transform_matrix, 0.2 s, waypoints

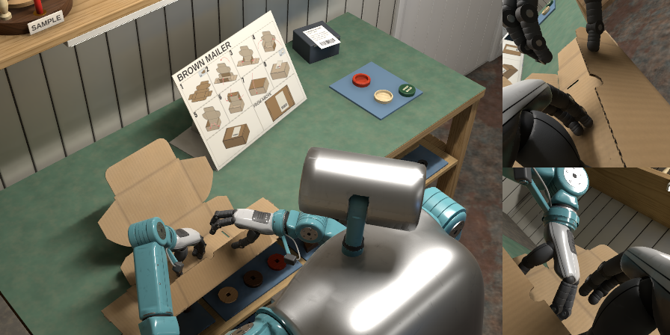R 504 -28 865, 52 38 -77, 63 44 64, 52, tips 16 13 125, 21 80 126, 4 80 126. L 544 58 798, 1 0 -100, -22 98 0, 55, tips 15 -12 125, 21 -82 126, 4 -82 125. Base. Camera -405 668 2197, 55 -47 -69, -66 -75 -1
right matrix: -0.581 0.626 0.519 0.504 0.814 0.440 0.380 -0.028 0.009 0.643 -0.766 0.865; gripper: 0.052; thumb: 0.016 0.013 0.125; index: 0.021 0.080 0.126; middle: 0.004 0.080 0.126
left matrix: -0.976 -0.218 0.008 0.544 -0.218 0.976 0.003 0.058 -0.008 0.001 -1.000 0.798; gripper: 0.055; thumb: 0.015 -0.012 0.125; index: 0.021 -0.082 0.126; middle: 0.004 -0.082 0.125
base: 0.000 0.000 0.000

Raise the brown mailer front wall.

right matrix: -0.582 0.624 0.522 0.505 0.813 0.440 0.380 -0.029 0.007 0.646 -0.764 0.864; gripper: 0.045; thumb: 0.013 0.019 0.124
left matrix: -0.976 -0.218 -0.008 0.541 -0.218 0.975 0.032 0.061 0.001 0.033 -0.999 0.780; gripper: 0.061; thumb: 0.017 -0.010 0.125; index: 0.020 -0.085 0.126; middle: 0.004 -0.085 0.127
